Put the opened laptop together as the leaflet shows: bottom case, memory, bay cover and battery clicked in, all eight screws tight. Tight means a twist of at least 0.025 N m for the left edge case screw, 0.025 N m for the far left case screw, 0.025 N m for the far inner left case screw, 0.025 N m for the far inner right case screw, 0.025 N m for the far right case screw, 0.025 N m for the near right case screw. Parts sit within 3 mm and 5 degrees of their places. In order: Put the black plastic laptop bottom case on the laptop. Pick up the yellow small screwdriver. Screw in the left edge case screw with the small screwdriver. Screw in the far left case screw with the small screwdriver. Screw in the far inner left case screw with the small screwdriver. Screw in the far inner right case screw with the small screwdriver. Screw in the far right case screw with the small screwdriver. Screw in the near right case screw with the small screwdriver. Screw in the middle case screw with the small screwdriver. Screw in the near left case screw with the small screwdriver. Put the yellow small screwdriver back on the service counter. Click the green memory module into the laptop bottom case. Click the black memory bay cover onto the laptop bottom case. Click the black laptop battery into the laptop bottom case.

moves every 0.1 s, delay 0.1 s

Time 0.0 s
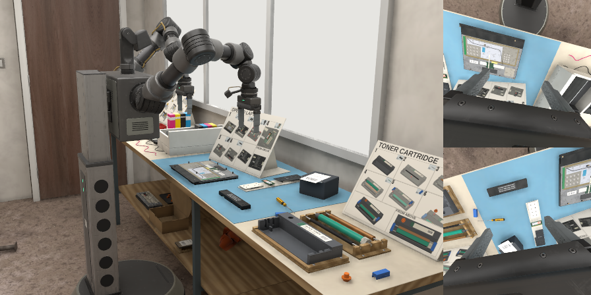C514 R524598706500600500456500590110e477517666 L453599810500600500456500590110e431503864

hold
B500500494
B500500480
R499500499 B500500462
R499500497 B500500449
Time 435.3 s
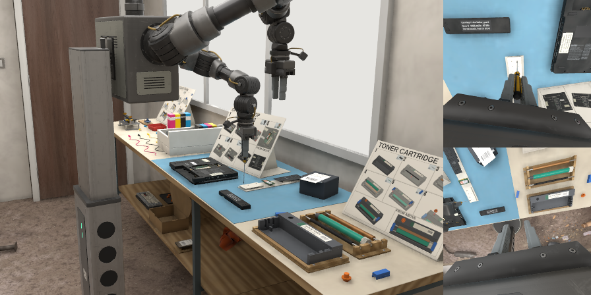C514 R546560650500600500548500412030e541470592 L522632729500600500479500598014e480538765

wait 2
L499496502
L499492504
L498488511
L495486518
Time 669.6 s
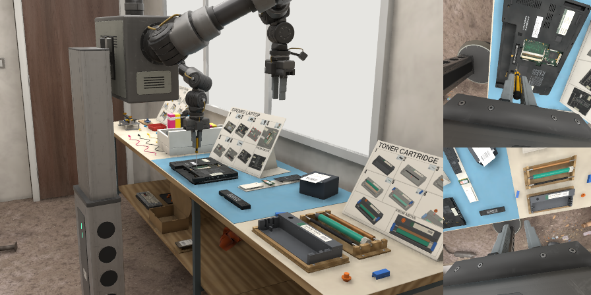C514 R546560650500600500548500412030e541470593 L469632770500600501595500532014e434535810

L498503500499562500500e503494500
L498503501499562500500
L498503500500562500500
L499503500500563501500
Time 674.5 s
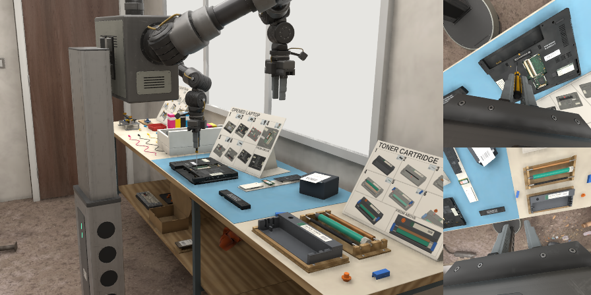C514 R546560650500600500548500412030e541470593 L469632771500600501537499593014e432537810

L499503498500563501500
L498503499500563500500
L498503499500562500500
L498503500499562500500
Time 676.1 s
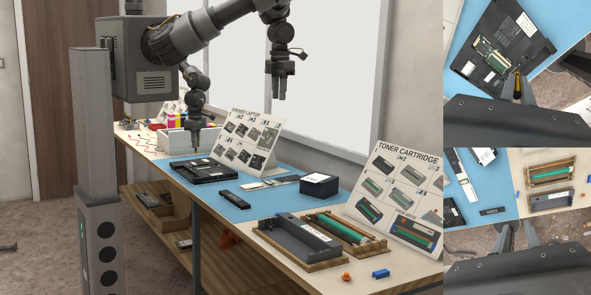C514 R546560650500600500548500412030e541470592 L468632771500600501438501421014e437528810

L501503501500563501500
L500503502499558500500
L500503501499539500500
hold
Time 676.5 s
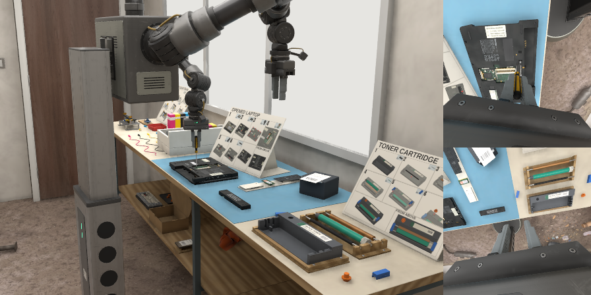C514 R546560650500600500548500412030e541470592 L469632772500600500400500490014e439525810

hold
L499503500500502500500
hold
hold
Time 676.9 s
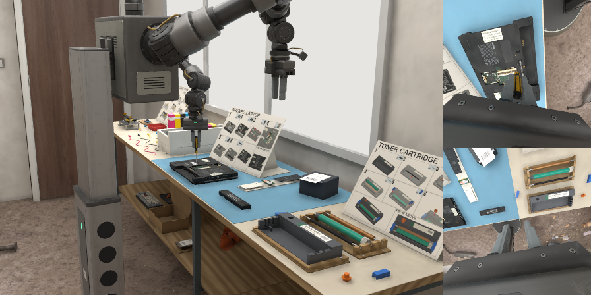C514 R546560650500600500548500412030e541470592 L469632772500600500400500497014e439524810

hold
L499500500
L499498500500496500500
L499498500500476500500
L499498499500455500500
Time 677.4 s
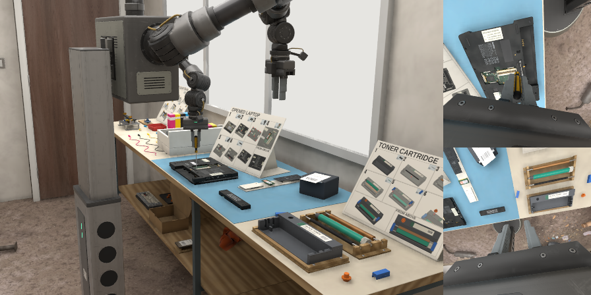C514 R546560650500600500548500412030e541470592 L469632772500600500400500492014e439524810

L499499498500443500500
L498500499500440500500
L499500499500439500500
L500500499500439500500
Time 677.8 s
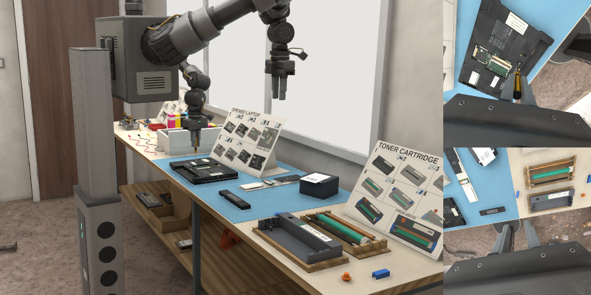C514 R546560650500600500548500412030e541470592 L468631771500600500436500423014e437527811

L500500499500440500500e497504501
L500500499500438500500
L500500499500438500500
L500500499500439500500
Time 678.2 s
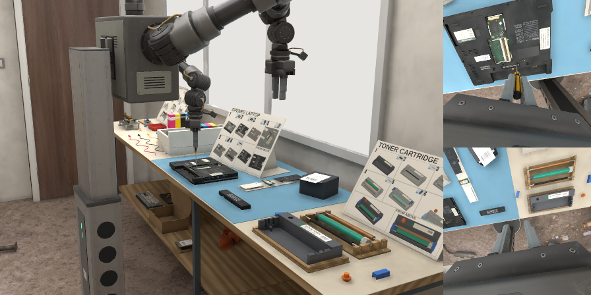C514 R546560650500600500548500412030e541470592 L468631771500600500516500401014e435530811

L501500498500439500500
L501500499500440500500e499503500
L501500499500440500500
L501500499500439500500
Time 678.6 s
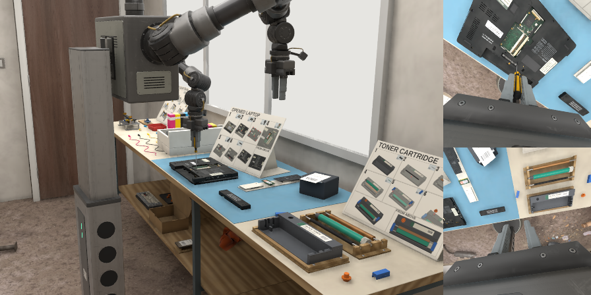C514 R546560650500600500548500412030e541470592 L468632771500600500585500447014e434533811

L501500499500438500500
L502500501500439500500
L501500501500439500500e499504499
L501500501500440500500
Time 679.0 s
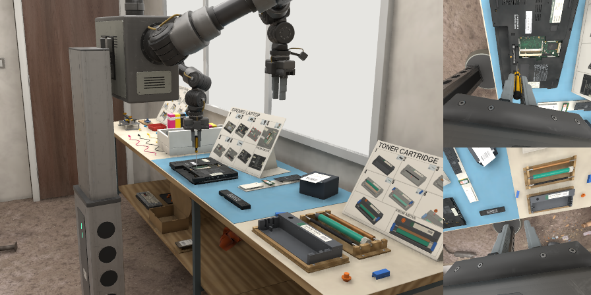C514 R546560650500600500548500412030e541470592 L469632771500600500595500530014e432535811

L501500500500439500500
L501501501500440500500
L500501501500438500500e497505500
L500501501500442500500
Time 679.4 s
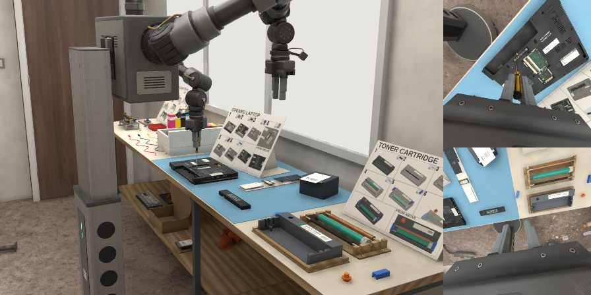C514 R546560650500600500548500412030e541470592 L469632771500600500541500591014e431538810

L500502501500462500500
L500503500500489500500
L500503499500521500500
L499503499500546500500
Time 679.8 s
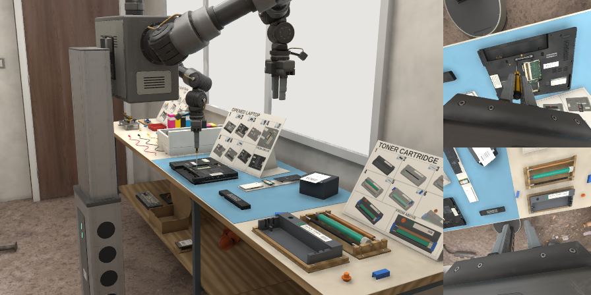C514 R546560650500600500548500412030e541470592 L469632771500600500502500600014e431539810

L499503499500558500500e504495500
L499503499500562500500
L500503498500563501500
L499503499500563501500
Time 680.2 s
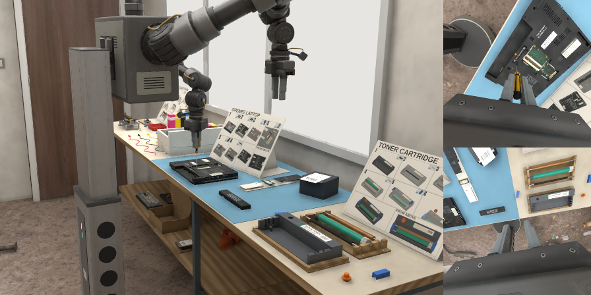C514 R546560650500600500548500412030e541470592 L469632771500600501572499569014e432537810

L498503500499562500500e502494500
L498503500499562500500
L498503499500563500500
L498503499500563500500
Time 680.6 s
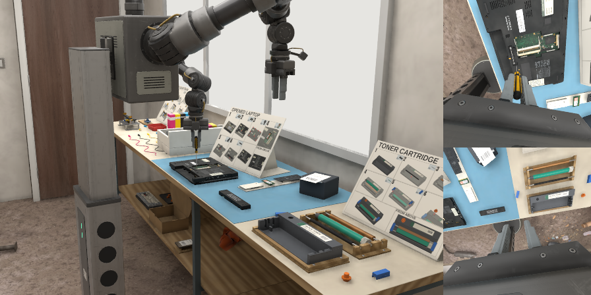C514 R546560650500600500548500412030e541470593 L469632770500600500600500491014e433535811

L497503500500563500500e503494500
L499503501499562501500
L499503501499562501500
L499503500500563501500
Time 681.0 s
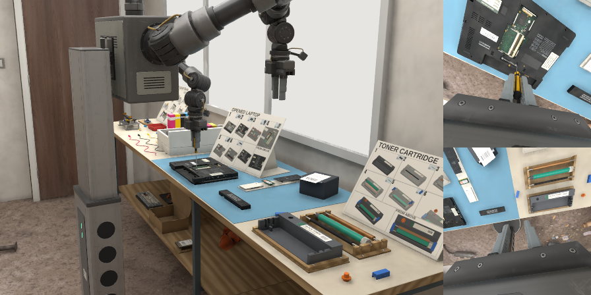C514 R546560650500600500548500412030e541470592 L468632771500600501558500419014e434532811

L498503501500562500500e503494500
L498503502499563500500
L500503502499562501500
L500503501500562501500
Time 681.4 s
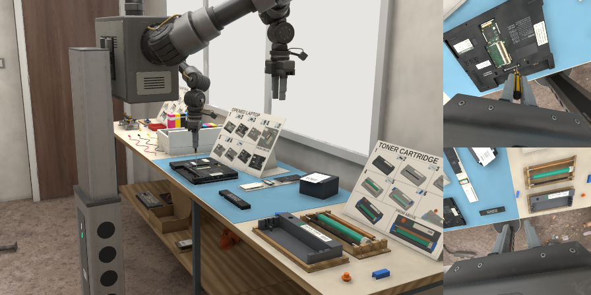C514 R546560650500600500548500412030e541470592 L468632771501600500477500403014e435529811

L500503501500563501500e507493498
L500503501500562500500
L501503501500563501500
L500503501500559500500
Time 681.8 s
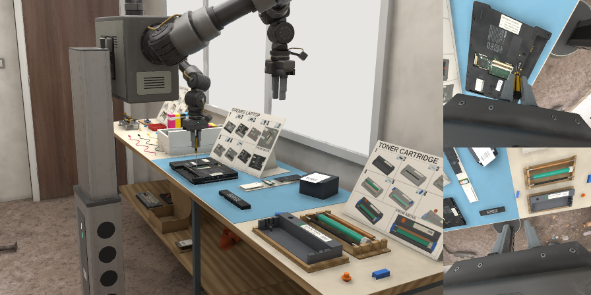C514 R546560650500600500548500412030e541470592 L468632772500600500411500454014e437527810

L500503501500539500500e505495498
L499503500500517500500
hold
hold
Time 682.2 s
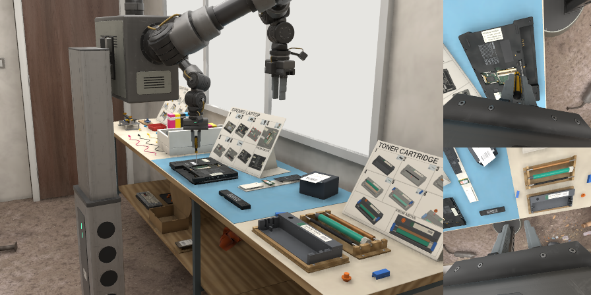C514 R546560650500600500548500412030e541470593 L469632772501600500400501497014e439524810

L499500500
L500498500500497501500
L499498500500477500500
L499498500500455500500
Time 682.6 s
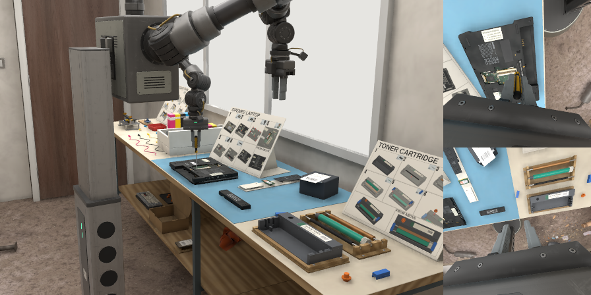C514 R546560650500600500548500412030e541470592 L469632772500600501400500492014e439524810

L498499500499443500500
L499500499500440500500
L499500499500439500500e496506501
L499500499500439500500
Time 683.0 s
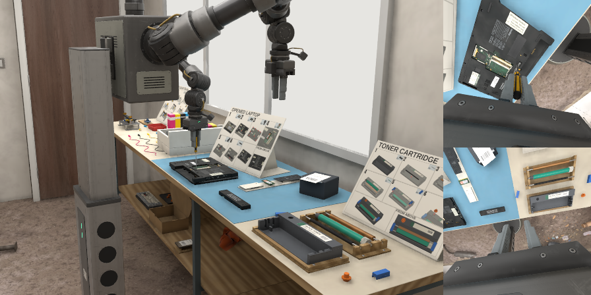C514 R546560650500600500548500412030e541470592 L468632771500600500436500424014e437527811

L500500499500439500500
L500500498500439500500e498505500
L500500499500438500500
L501500498501439500500
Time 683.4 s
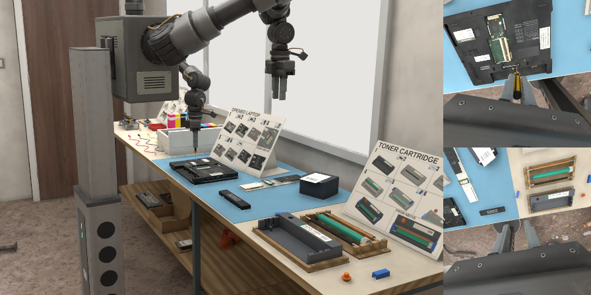C514 R546560650500600500548500412030e541470592 L468632771500600500515500401014e435529811

L500500499500439500500
L501500498500439500500
L501500499500439500500e498505500
L501500499500439500500
